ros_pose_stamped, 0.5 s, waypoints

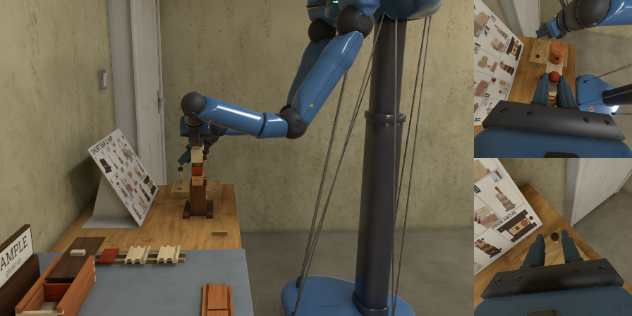R 649 -139 132, 64 -37 -68, -50 -87 0, 34. L 582 146 264, 1 -77 -64, -100 1 -4, 19. Base. Camera 499 1584 540, -4 -97 -23, -100 4 0
right_pose: {position: {x: 0.6488, y: -0.1393, z: 0.1320}, orientation: {x: 0.884, y: -0.238, z: 0.388, w: 0.104}}
right_gripper: {position: 0.0340}
left_pose: {position: {x: 0.5822, y: 0.1459, z: 0.2642}, orientation: {x: 0.632, y: -0.650, z: 0.309, w: 0.289}}
left_gripper: {position: 0.0188}
base: {forward: 0.0000, left: 0.0000, turn_left: 0.000}

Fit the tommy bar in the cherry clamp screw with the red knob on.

right_pose: {position: {x: 0.6483, y: -0.1396, z: 0.1314}, orientation: {x: 0.885, y: -0.239, z: 0.387, w: 0.101}}
left_pose: {position: {x: 0.5817, y: 0.1460, z: 0.2572}, orientation: {x: 0.644, y: -0.639, z: 0.299, w: 0.296}}
left_gripper: {position: 0.0000}
base: {forward: -0.0007, left: -0.0003, turn_left: 0.000}
